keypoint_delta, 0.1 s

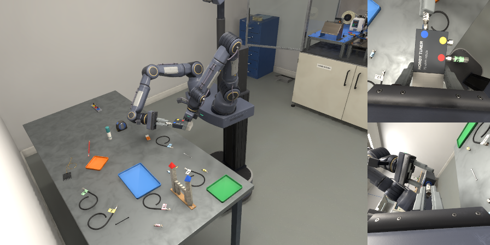R -174 891 1365, 94 4 -35, -19 90 -39, 11. L -55 894 1336, -35 93 12, 34 1 94, 60. Base. Camera 1070, -4 55 84, 100 8 0

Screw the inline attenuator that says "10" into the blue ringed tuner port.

R499501500499509496503490504 L502499499496501492503501510 B500500500
